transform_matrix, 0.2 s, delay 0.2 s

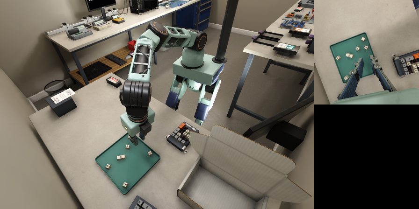R 659 83 102, -5 -21 -98, -98 22 0, 24. Base. Camera 888 382 642, -55 -45 -70, -58 81 -7
matrix: -0.216 -0.975 -0.047 0.659 -0.952 0.221 -0.212 0.083 0.217 -0.001 -0.976 0.102; gripper: 0.024
base: 0.000 0.000 0.000

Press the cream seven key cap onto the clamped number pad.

matrix: 0.414 -0.895 0.168 0.702 -0.840 -0.447 -0.307 0.087 0.349 -0.014 -0.937 0.095
